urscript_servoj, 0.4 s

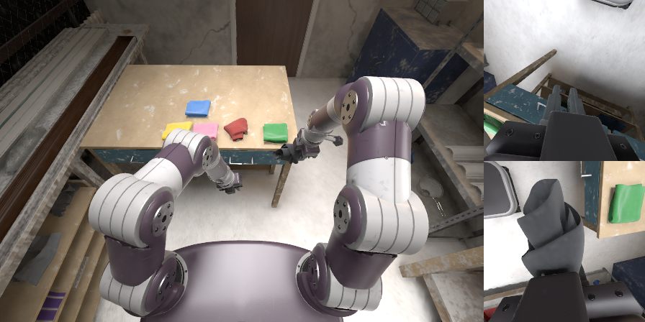R joints 6 21 27 97 5 23 -104, 486 -224 1012, 20 1 -98, 98 7 20, 17. L joints -19 30 65 68 88 8 118, 439 27 835, 22 -23 -95, -8 97 -25, 16. Torso joints 784. Base. Head 0 55. Camera 15 -1 1649, 57 0 -82, 0 -100 0
servoj([0.0996, 0.3728, 0.4678, 1.7007, 0.0876, 0.3999, -1.8206]) # right
rq_move(210) # right
servoj([-0.3246, 0.5231, 1.1371, 1.1865, 1.5274, 0.1455, 2.0671]) # left
rq_move(211) # left
set_torso([0.784])
set_base([0.000, 0.000, 0.0000])
set_head([-0.0009, 0.9608])

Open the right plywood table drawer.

servoj([0.1003, 0.3719, 0.4675, 1.7015, 0.0903, 0.4022, -1.8214]) # right
rq_move(230) # right
servoj([-0.4086, 0.8817, 0.9437, 1.0084, 0.9890, -0.2971, 1.5350]) # left
set_head([-0.0032, 0.9608])
